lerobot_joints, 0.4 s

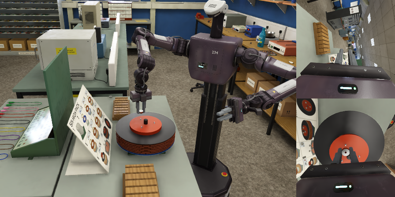R joints 113 33 -122 85 -72 21 -94, 553 -217 1015, 0 0 -100, -81 59 0, 23. L joints 37 81 -58 120 13 -9 149, 597 229 1142, 89 -44 -7, -6 -26 96, 16. Torso joints 777. Base. Camera 1569 449 1680, -77 -47 -44, -53 85 2
{"right_j1.pos": 113.0, "right_j2.pos": 33.1, "right_j3.pos": -122.5, "right_j4.pos": 84.8, "right_j5.pos": -72.3, "right_j6.pos": 20.7, "right_j7.pos": -94.4, "right_grip.pos": 21, "left_j1.pos": 37.1, "left_j2.pos": 81.2, "left_j3.pos": -57.8, "left_j4.pos": 119.7, "left_j5.pos": 13.1, "left_j6.pos": -8.5, "left_j7.pos": 149.1, "left_grip.pos": 14, "t1.pos": 777.1, "forward.pos": 0.0, "left.pos": 0.0, "turn_left.pos": 0.0}

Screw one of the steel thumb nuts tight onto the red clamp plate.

{"right_j1.pos": 111.6, "right_j2.pos": 33.2, "right_j3.pos": -122.7, "right_j4.pos": 84.9, "right_j5.pos": -71.2, "right_j6.pos": 19.7, "right_j7.pos": -94.1, "right_grip.pos": 0, "left_j1.pos": 37.1, "left_j2.pos": 81.2, "left_j3.pos": -57.8, "left_j4.pos": 119.6, "left_j5.pos": 13.1, "left_j6.pos": -8.5, "left_j7.pos": 149.1, "left_grip.pos": 14, "t1.pos": 777.1, "forward.pos": 0.0, "left.pos": 0.0, "turn_left.pos": 0.0}
